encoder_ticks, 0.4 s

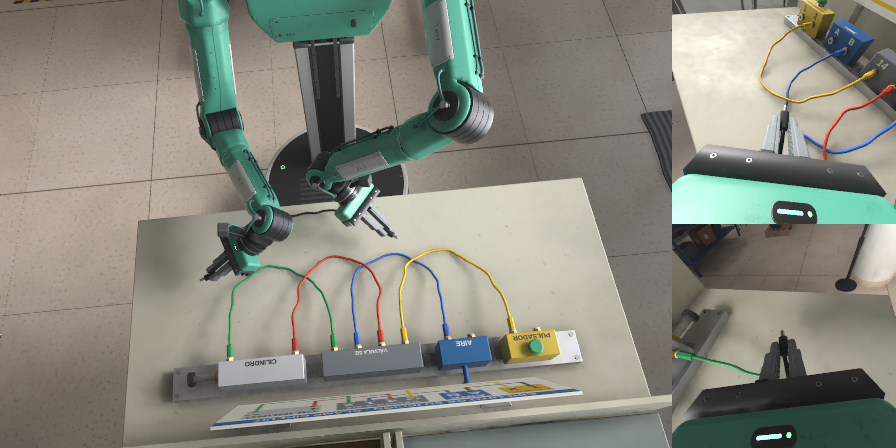R joints 19 6 -22 90 -44 -100 -101, 614 -310 86, 29 -77 -57, -94 -35 0, 12. L joints 84 2 -133 97 54 -100 -19, 532 108 76, 51 64 -58, 78 -62 0, 12. Torso joints 821. Base. Camera 1094 -1 1326, -42 -1 -91, 8 100 -4
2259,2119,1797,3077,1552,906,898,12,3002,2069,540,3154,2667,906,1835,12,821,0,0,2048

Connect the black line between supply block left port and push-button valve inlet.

2254,2104,1706,3150,1574,942,808,0,3067,2144,508,3249,2549,975,1749,0,821,0,0,2048
